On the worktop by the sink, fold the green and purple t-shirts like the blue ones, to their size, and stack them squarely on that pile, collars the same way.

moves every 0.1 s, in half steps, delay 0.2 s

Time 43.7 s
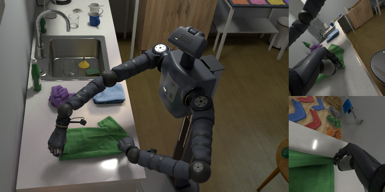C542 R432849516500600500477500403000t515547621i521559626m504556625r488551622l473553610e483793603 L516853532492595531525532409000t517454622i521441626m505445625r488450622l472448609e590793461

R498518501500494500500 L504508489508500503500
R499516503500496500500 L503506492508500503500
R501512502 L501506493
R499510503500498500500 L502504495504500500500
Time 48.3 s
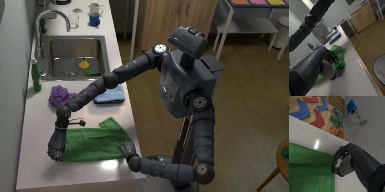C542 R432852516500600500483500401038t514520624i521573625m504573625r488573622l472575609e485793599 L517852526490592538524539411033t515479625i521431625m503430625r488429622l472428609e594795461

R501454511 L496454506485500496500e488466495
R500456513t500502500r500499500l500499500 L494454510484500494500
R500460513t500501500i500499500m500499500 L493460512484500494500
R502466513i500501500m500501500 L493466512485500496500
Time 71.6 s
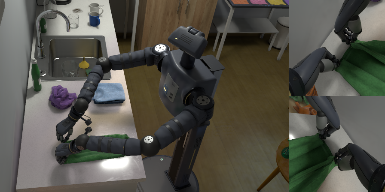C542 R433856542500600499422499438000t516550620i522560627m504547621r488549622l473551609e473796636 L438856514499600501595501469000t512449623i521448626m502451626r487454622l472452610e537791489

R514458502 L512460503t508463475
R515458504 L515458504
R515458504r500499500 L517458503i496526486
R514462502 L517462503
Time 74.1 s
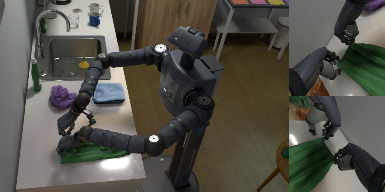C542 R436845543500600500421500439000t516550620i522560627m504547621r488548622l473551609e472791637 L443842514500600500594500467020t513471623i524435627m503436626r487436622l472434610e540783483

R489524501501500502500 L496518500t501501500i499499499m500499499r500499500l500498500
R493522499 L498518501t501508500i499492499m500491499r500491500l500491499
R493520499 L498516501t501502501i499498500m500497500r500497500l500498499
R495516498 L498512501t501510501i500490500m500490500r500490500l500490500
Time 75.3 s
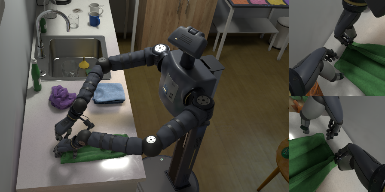C542 R432856542500600500421500438000t516550620i522560627m504547621r488548622l473551609e473796634 L441849515500600500594500466057t515489625i521417625m504417625r487417622l472415610e538787486

Rt501507497i498485494m500504502r500505500l499505500
R502496499t499482504i498502498m500511503r500513500l499513500
R502494499i498501498m500512503r500510500l500509500 L501502497501500502500
R500492500t499475504i498504498m500512502r500509499l501510500
R500492500t500489501i500503500m500506501r500503500l501502500 L500502500
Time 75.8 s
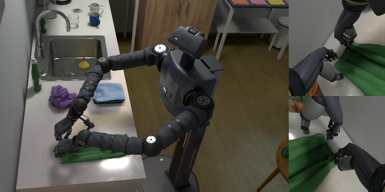C542 R432855542500600500421500438000t516544622i521561626m504554623r487557622l472560609e473796635 L440849515500600500594500466057t515489625i521417625m504417625r487417622l472415610e538787486

R502492499t500491500i500507500m500510500r500509500l500509500 L501502502
R503492501t500499500i500503501m500505501r500504500l500504500
R503492501t500492500i500509500m500510500r500511500l500510500
R503492501t500498500i500502500m500502500r500503500l500503500 L500502500
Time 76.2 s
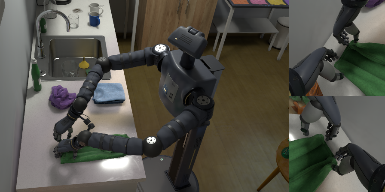C542 R432854542500600500421500438023t515527624i521565625m504564625r487564622l472566610e473795635 L441850515499600500594501466057t515489625i521417625m504417625r487417622l472415610e539787486

R504492500500498500500t500491500i500509500m500509500r500510500l500509500
R504492500t500498500i500502500m500502500r500502500l500502500
R506492499500498500500t500491500i500510500m500510500r500509500l500509500
R506492499t500498500i500501500m500501500r500501500l500501499
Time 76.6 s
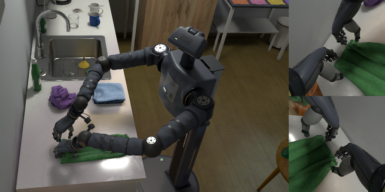C542 R432852542500600500422500438035t515522624i521572625m504572625r487573622l472574610e473794635 L441850515500600500594500466057t515489625i521417625m504417625r487417622l472415610e539788486

R507494501500498500500t500493500i500507500m500507500r500507500l500507499 L500500500
R505494502t500498500i500501500m500501500r500502500l500502500
R505494502500498500500t500495500i500505500m500505500r500505500l501504500
R504494500l500502500
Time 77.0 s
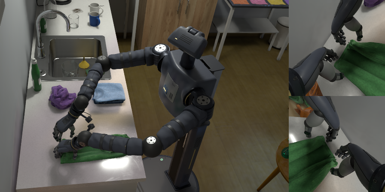C542 R434851542500600500422500437048t515515624i521578626m504578625r487579622l472580609e473794636 L441850515500600500594500466057t515489625i521417625m504417625r487417622l472415610e539788486

R504496500500498500500r500502500l500502500
R504498500
R503498501
hold
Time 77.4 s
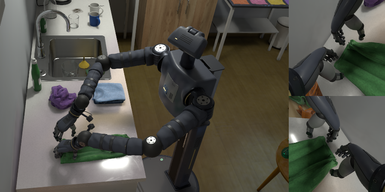C542 R435849542500600500423500436057t515511624i521583626m504583625r487583622l472585609e472793637 L441850515500600500594500466057t515489625i521417625m504417625r487417622l472415610e539788486

hold
R502502499 L503502501
R504506498 L503506501
R505512497 L504510503
R506514499 L504510503
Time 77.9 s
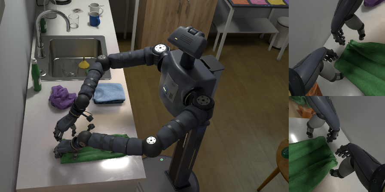C542 R435850542500600500423500436058t515511624i521583625m504583625r487583622l472585609e472793637 L441851515500600500594500466057t515489625i521417625m504417625r487417622l472415610e539788486

R506516499e501502497 L504512505
R508518498499500498500e501502497 L504516505
R508516498 L504516505
R506516499 L506512504
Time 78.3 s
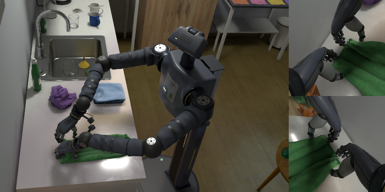C542 R436853542500600500423500436058t515511624i521583625m504583625r487583622l472585609e473795636 L441853515500600500594500466057t515489625i521417625m504417625r487417622l472415610e539789486

R504510498 L504508503501500497500
R504508498 L503506501
L501502502500500500500
hold
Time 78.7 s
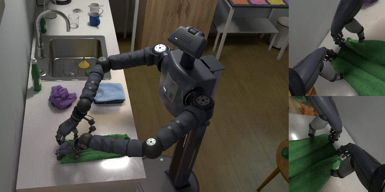C542 R438856541500600500423500436058t515511624i521583625m504583625r487583622l472585609e473796636 L442856516501600500594500466057t515489625i521417625m504417625r487417622l472415610e539790486

hold
hold
R500502500 L500502500
R500506500 L500506500
R500510500 L500510500m501501501
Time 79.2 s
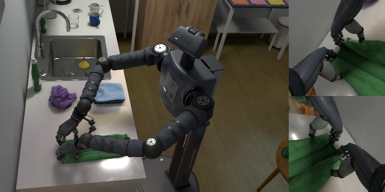C542 R438856541500600500423500436058t515511624i521583625m504583625r487583622l472585609e473796636 L442856516500600500594500466057t515489625i521417625m504417625r487417622l472415610e539790486

R501512502 L500510500
R501514502 L503510501
R500514500502498499500 L503512501
Rt501500500
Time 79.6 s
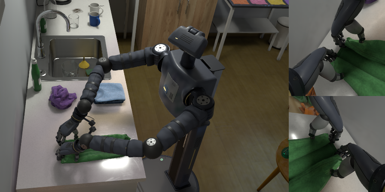C542 R438857541500600499423499436058t515511624i521583625m504583625r487583622l472585609e473797636 L442857516499600500594501466056t515489625i521417625m504418625r487417622l472415610e539791486

L500514500m500499501
Rm500500501
hold
L502514499
hold
Rt500501500 L502516499m500498501
hold
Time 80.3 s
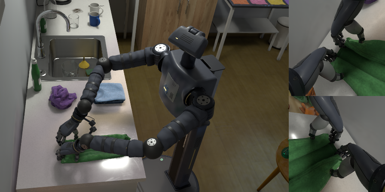C542 R438857541499600499424499435058t515510624i521583625m504583625r487583622l472585609e473797636 L442857516498600500594502466056t515489625i521417625m504418625r487417622l472415610e539791486

hold
Lm500498501
hold
Ri501500500
Rm500500501 Lm500497501
hold
Rt500505500i500497500m500499500r500494500l500494500 Lt500495500i500503500m500500501r500506500l500506500
Rt501515499i500492500m500496500 Lt501485498i500508499m500504500
R500514500t501524497i499488499m500494499 Lt502475496i500513499m500507500
Ri499488499m500493500r500496500l500497500 Lt501479496i500512499m500509500r500505500l500503500
Rt500511498i500491499m500493500r500494500l500494500 L501516497t500490498i500508499m500508500r500507500l500506500
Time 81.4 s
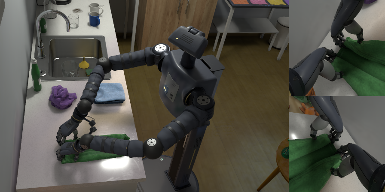C542 R438857541499600499424499435046t516519624i521579625m504581625r487578622l472580609e473797636 L442857516498600500594502466044t516480624i521422625m504419624r487422622l472421610e539791486

Rt500501500m500495500r500492500l500492500 Lt499500501i500505500m500507501r500509500l500508500
Rt500497501i500496500r500495500l500495500 Lt499504501i500502500m500504501r500505500l500505500
Rt500492502i500500501m500501501r500501500l500501500 Lt499509502i500498501m500500501r500499500l500499500
Rt499487502i500504500m500504501r500506500l500506500 Lt499514502i500493501m500496501r500493500l500494500
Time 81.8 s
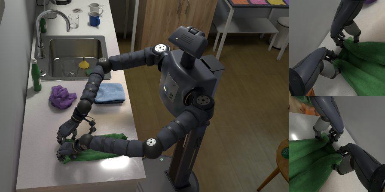C542 R438857541499600499424499435025t516533622i521572625m504573624r487571622l472573609e474797636 L442857517498600500594502466022t516466622i521431624m504428624r487430622l472428610e539792486

Rt499486501i500505500r500507500l500507500 Lt500514502i500492501m500495502r500493500l500493500
R499514503t499488501i500505500m500504501 Li500492501
Rt500491501i500504501m500504502 Lt500506500i500494500m500496502
Rt500493501 Lt500504500i500496500m500495502
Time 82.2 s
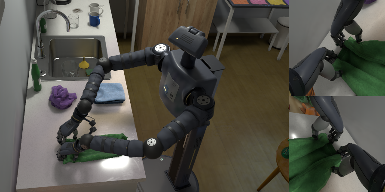C542 R438857541499600499424499435039t515521624i521575625m504575624r487576622l472578609e474797636 L442857516499600500594501466039t515480624i521426625m504426624r487424622l472422610e539792486

Rm500504502
Rt501505500i500499500m500500501r500494500l500494500 Lt500495500i500502500m500498502r500505500l501505500
Rt501516497i500494499m500497499 Lt501484498i500508499m500502501
Rt502527494i499488498m500494498 Lt502473494i499514498m500505500
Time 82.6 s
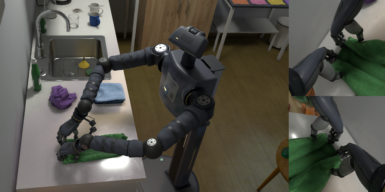C542 R438857541499600499424499435047t515514625i521577625m504576625r487577622l472579609e474797636 L443857516499600500594501466046t515484624i521421625m505425624r487423622l472421610e539792486

Rt502526493i499486498m500493499r500497500l501498500 Lt502473492i499515497m500507499r500503500l500503500
Rt502519494i499487497m500493499r500497500l501497500 Lt501483495i500511498m500507500r500504500l500504500
Rt500505499i500492498m500496500r500495500l500495500 Lt500498501i500504500r500506500l500506500
R500514504t499496503i500496500m500498501r500495500l500494500 L505514496t500504502r500504500l500504500
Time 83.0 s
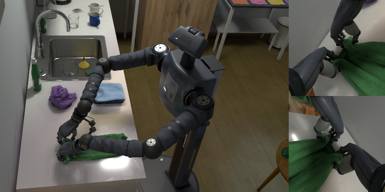C542 R438857541500600499424499435013t517541619i521568624m504569623r487571622l472573609e474797636 L442857517499600500594501466009t517457618i520435623m505430623r487429622l473427610e539792486

Rt499493504i500498501r500495500 Lt499510504i500498501m499500502r500500499l500500499
Rt499492503i500499501l500497500 L502516495t499516504i500494501m499498502r500496500l500496500
R499516503m500499501r500497500l500497500 Lt499516503i500493501m499497502r500495500
R499516503t500495501 Lt499513502i500494501r500497500l500497500
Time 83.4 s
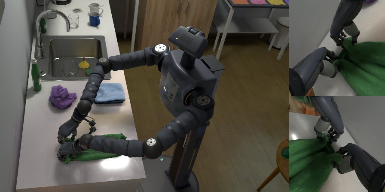C542 R438857541499600499424499435013t516538622i521566624m504567624r487565622l472567610e474797636 L442857517499600500594501466014t516463622i521436624m505432623r487433621l473431609e539792486

Rt500496501r500498500 Lt499509501
Ri500500501m500500501r500499500 L502518495t500499500i500501500r500505500l500505500
Rt500495501i500501500m500501501r500503500l500503500 Lt501489498i500505499m500499501
Rt500493501i500503500m500502501r500506500l500506500 Lt502480495i500509498m500502500
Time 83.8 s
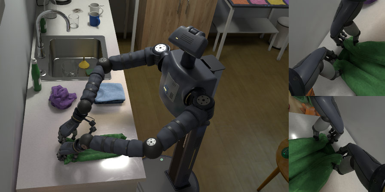C542 R438857541499600499424499435018t516533623i521566624m504566624r487562622l472564609e474797636 L442857517499600500594501466030t515476624i521429625m504432623r487429621l473427609e539792486

Ri500503500m500503501r500507500l500506500 L502516495t502474492i500513497m500504500
Rt500498501i500502501m500502501r500499500l500499500 Lt503472487i500515495m500507499r500501500
Rt500507499i500498500m500500501r500496500l500496500 Lt502482492i500511496r500502500l500502500
Rt501516496i500493499m500497500 L501516493t501491496i499509497m500505500r500503500l500503500
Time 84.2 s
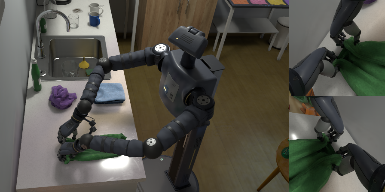C542 R438857541499600499424499435024t515528623i521567624m504567624r487568622l472570610e474797636 L442857517499600500594501466005t516456619i521438624m504433623r487434622l473432610e539792486

R499514503t502523492i499489497m500495499 L501516493t500498500i499506499m500502501
Rt503526489i499485496m500492498r500499500l500499500 Lt500497500m500503501r500502500l500502500
Rt502517492r500498500l500498500 L503518492t500498500r500502500
R498516505t503521489i499483494m500493498l500497500 Lt501488495i500511497m500505500r500502500l500502500
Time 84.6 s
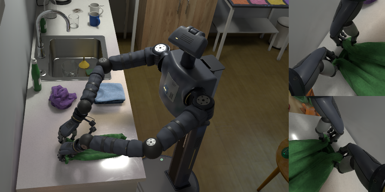C542 R438857541499600499424499435008t516542620i521564624m505564624r487564622l472566610e474797636 L442858517499600501594501466003t516454619i521437624m505435622r487437622l473435610e539792486

Rt503519490i499483494m500493498r500497500 Lt502487494m500506500r500502500
Rt504525485i499479492m500491497l500498500 L503518492t503477487i499518493m500509498
Rr500498500l500498500 Lt504474485i499520492m500510498r500501500l500501500
Rt505527484i499478492m500490497r500498500 Lt504473483i499521491m500510497r500501500l500501500
Lt504473483m500510497r500501500l500501500
Rt505528483i500477491 Lt504472483i500522491m500511497r500502500l500502500
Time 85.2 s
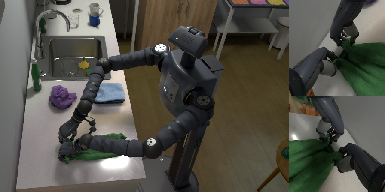C542 R438857541499600499424499435002t516545620i520564624m504561623r487560622l472561610e474797636 L442857517499600501594502466001t516454620i520438624m505437623r487440622l472438610e539792486

Ri501476491m501489496r500499500l500499500 L503516492
Rt505529483r500499500l500498500 Li500523491
R497516504 L503518492m500511497r500501500l500501500
Rt504529482r500499500 Lt503472482r500501500
Rt503530482i496476491m500488496r500499500 Lt502471482
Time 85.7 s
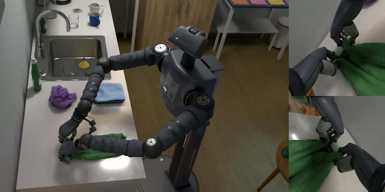C542 R438857541499600499424499435001t517545620i524563625m505561624r487558622l472560610e474797636 L442857517499600500594501466001t518453620i524438625m504438623r487442622l472440610e539792486

Lm500511497r500501500l500501500
Rt503530481r500499500l500499500
Rt502531480i492477490m500488495r500498500l500498500 Li493523490m500512496
Rt502532480 Lr500501500
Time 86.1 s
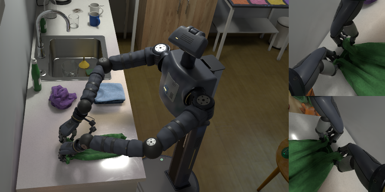C542 R438857541499600499424499435000t519545621i527561625m504560625r487557622l472559610e474797636 L442857517499600500594501466000t519454620i526438625m504438624r487442622l472441610e539792486

Ri495475489 Li497525490
R495516504504502498500t505530481i502473489
Rr500499500l501499500 Lt505472482
Rt504531481m501490496 Ll500501500
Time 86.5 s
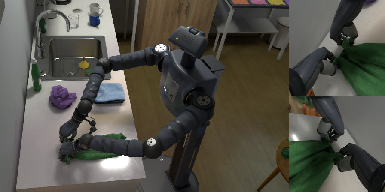C542 R438857541500600499424499435000t516547620i517563625m503557624r487555622l472557609e474797636 L442857517499600501594501466000t516452620i515437625m503440623r487443622l472441610e539792486

Lt505471482
hold
Rt501531480i495472489r500499500l500499500
hold
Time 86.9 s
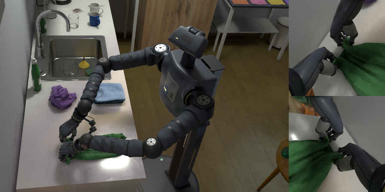C542 R438857541499600499424499435000t520547621i524563626m504553623r487554622l473556609e474797636 L442857517499600500594501466000t516453620i516437625m503441623r487444622l472442610e539792486

R498514501i495472488 L501514493i504526489
R499508503t502532480i496471488m501493497r500499500l500499500 L503508492
R501498502505500497500 L504498494500498496500i502527489r500501500
R502486504t502532479m501492496 L505486497500498496500m501510497
R504472505t503532479i499469487r500499500l500499500 L508472498t501471481l500501500
